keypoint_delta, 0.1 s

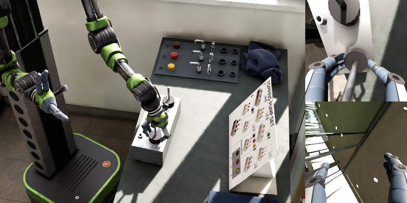R -326 923 936, 44 -69 -57, -42 -72 56, 126, tips 0 -75 146, 12 74 147, -12 74 147. L -30 1418 1192, -10 99 7, 84 12 -53, 46, tips 0 32 145, 12 -31 146, -12 -30 146. Base. Camera 1551, -2 71 70, 100 3 0

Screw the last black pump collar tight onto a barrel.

R499500500t500500500i500500500m500500500 L499501498484498505523501505t500483495i500512498m500512498 B500500500
